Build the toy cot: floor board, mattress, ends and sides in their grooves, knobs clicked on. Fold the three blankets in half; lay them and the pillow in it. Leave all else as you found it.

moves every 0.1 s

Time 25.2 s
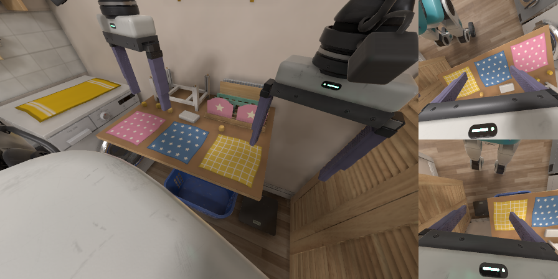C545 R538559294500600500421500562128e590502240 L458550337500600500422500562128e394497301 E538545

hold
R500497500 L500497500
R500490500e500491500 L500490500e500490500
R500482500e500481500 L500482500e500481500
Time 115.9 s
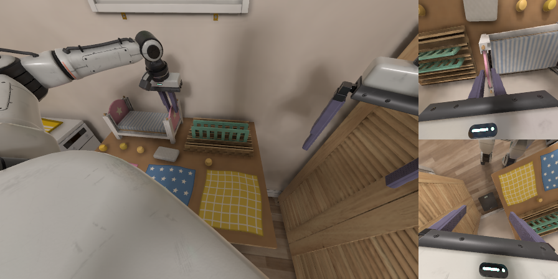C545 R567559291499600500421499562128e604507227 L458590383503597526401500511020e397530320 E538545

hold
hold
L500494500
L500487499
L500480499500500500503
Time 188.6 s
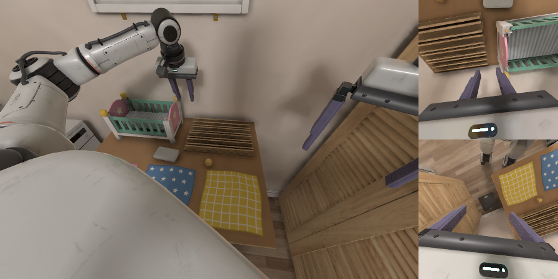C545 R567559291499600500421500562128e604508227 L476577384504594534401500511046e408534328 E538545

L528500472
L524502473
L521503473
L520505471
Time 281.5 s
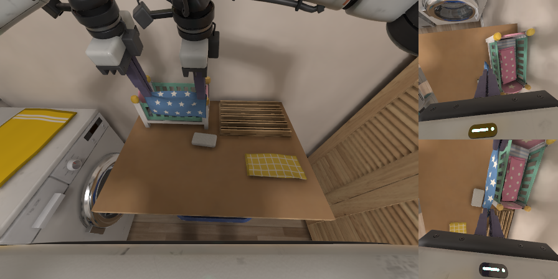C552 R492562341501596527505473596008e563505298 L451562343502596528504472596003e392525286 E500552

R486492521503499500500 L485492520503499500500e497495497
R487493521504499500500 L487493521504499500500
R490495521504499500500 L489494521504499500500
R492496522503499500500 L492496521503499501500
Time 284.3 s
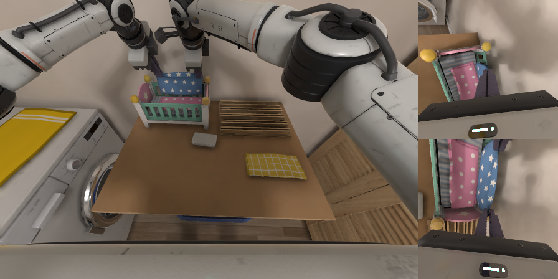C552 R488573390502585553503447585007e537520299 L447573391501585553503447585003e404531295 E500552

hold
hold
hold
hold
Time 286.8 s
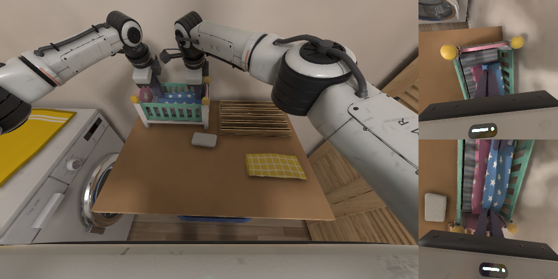C552 R488591378501595532502468595007e536528299 L447591379501595532503468595003e405537295 E500552

R500506488494500500500 L500506488494500500500e501496501
R500506487494500501500 L500506488494500500500e500496500
R500506487494501501500 L499505488494500501500
R500504489495501500500 L500504488495500501500
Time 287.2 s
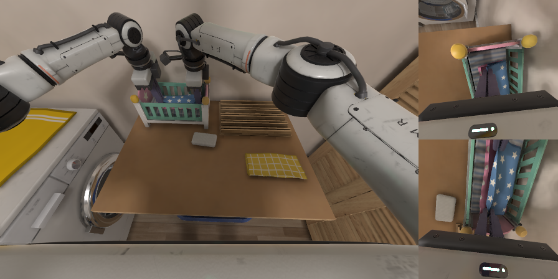C552 R487594373500597524503476597008e536529300 L447593374501597524503476597003e405536295 E500552

R500503491495500500500 L500503490496500500500
R500502493 L499503493497500500500
R500501495498500500500 L499502496498500500500
hold
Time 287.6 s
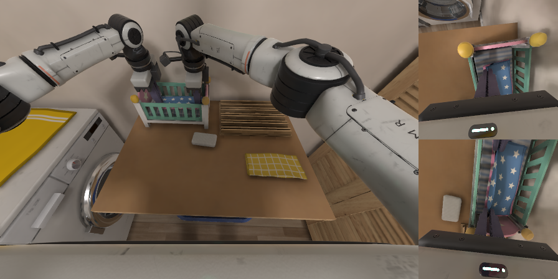C552 R487595370500598519503481598007e536529299 L447595371501598519503481598003e405536295 E500552

R500500499 L500500499499500500500
hold
hold
R500500500500500500508 L500499500500500500513
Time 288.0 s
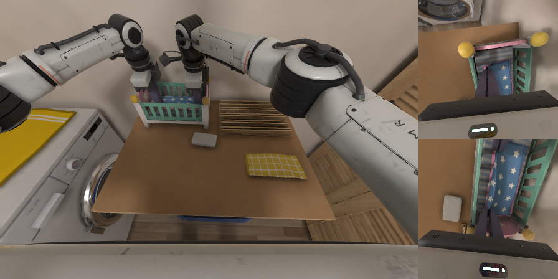C552 R487595369500598518503482598007e536529299 L447595370501598519503481598003e405536295 E500552

R500500500
L500500500
hold
hold
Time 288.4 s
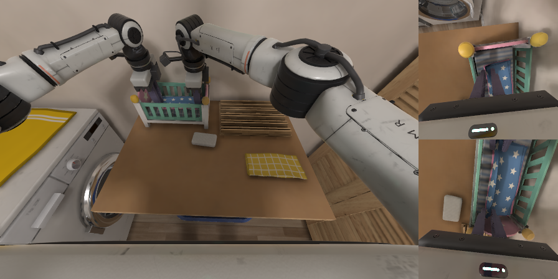C552 R487595369500598518503482598015e536529299 L447595370501598519503481598016e405536295 E500552

hold
R500500500500500500506 L500500500500500500506
hold
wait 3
L500500499
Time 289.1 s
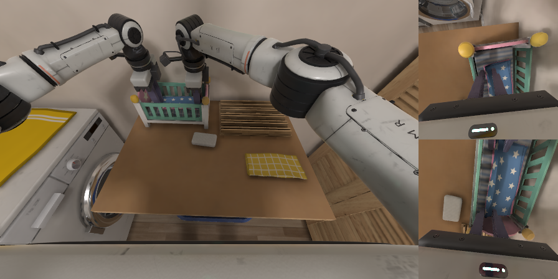C552 R487595369500598518503482598021e536529299 L447595370501598519503481598022e405536295 E500552

R500499500
R500497499 L500497500
R500494499501500500500 L500494500501500500500
R500489499502500500500 L500489499502500500500
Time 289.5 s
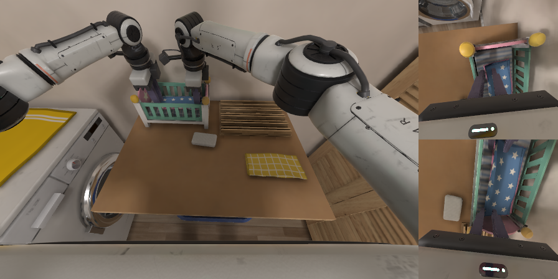C552 R487593369500598520503480598021e537528300 L447593370501598520503480598022e405536295 E500552

R500485499502500500500 L500485498502500500500
R500482497502500500500 L500481497502500500500
R500479496502500500500 L500479496502500500500
R501478495502500500500 L501478495502500500500
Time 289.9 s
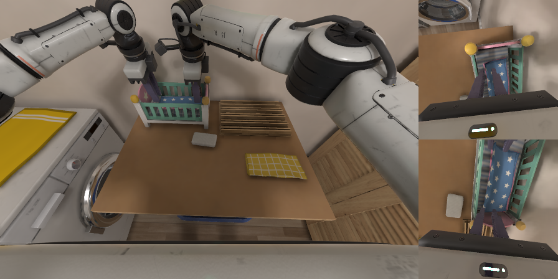C552 R487584368500597523503477597021e541523300 L447584369501597523503477597022e403533294 E500552

R502479493502500500503 L502479494502500500503
R503482493 L502482493
R502485494501500500500 L502485493501500500500
R501489495 L502489495
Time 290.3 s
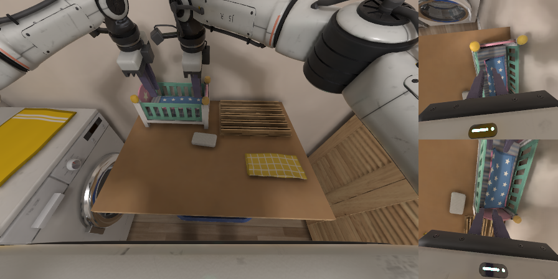C552 R488577365500597525503475597024e545518300 L448577366501597525503475597025e401530293 E500552

R501493497 L501493497
R501497499 L500497499
R500499499 L500499500
hold
hold
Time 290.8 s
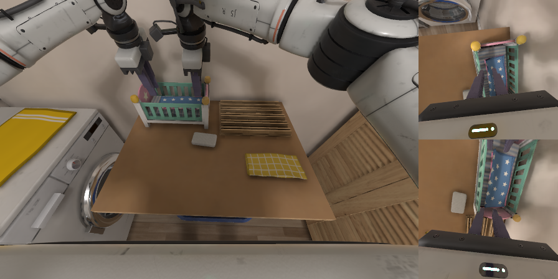C552 R488575364500597525503475597024e546517300 L448575365501597525503475597025e401529293 E500552

R502499497 L502499497
R504498493 L503498493
R506496488499500500500 L506496488499500500500
R508494483498500500500 L508494483498500500500
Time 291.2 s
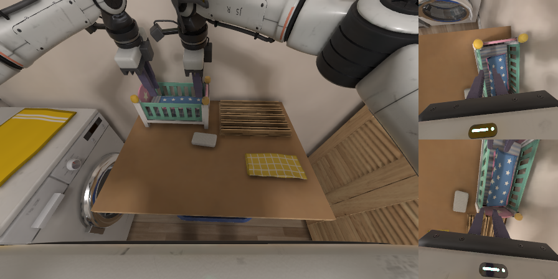C552 R490575362500597525503475597024e550516301 L449575363501597525503475597025e400529292 E500552

R511493479497500500500e520489500 L511493479498500500500
R514493477497500500503 L513493476497500500503
R515494476497500500500 L514495476497500500500
R515496477497500500500 L515497477497500500500
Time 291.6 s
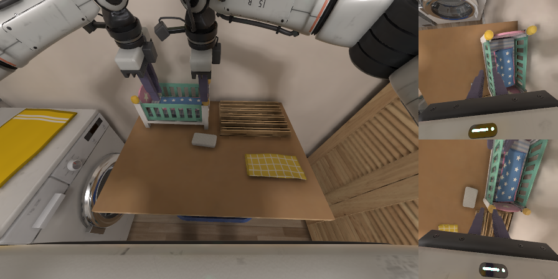C552 R496572352500598521503479598024e561513300 L455572353501598522503478598027e399528292 E500552

R516498479497500500500 L516498479497500500500
R517500481497500500500 L517499481497500500500
R518501482 L518501482
R518502483498500500500 L519502483
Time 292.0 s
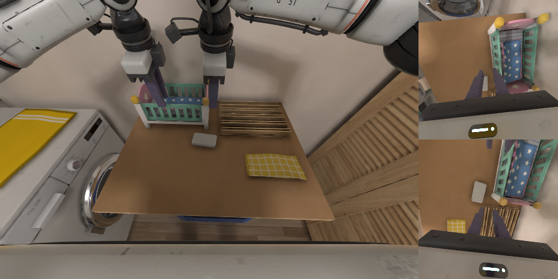C552 R503572343500598519503481598027e571512299 L462572344501598518503482598028e401528293 E500552

R519503483498501500500 L520503484498501500500
R521504483498501499500 L521504484e510498505
R522505484498500499500 L521505484498500500500e511496505
R522506484498500500500 L521505485e513499506
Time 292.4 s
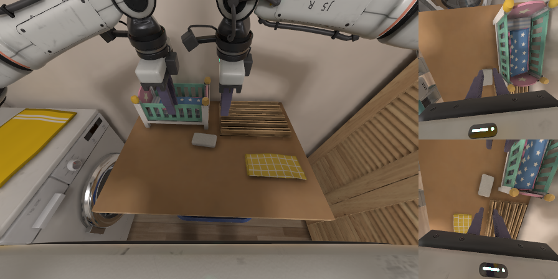C552 R512573336501599517504483599027e581512297 L471574337501599516504484599028e405527295 E500552

R522506484 L522506485499501500500
R523507485498501500500 L523507485499501500500
R523508485 L524508486498500500500
R524509486498500500500 L524509487
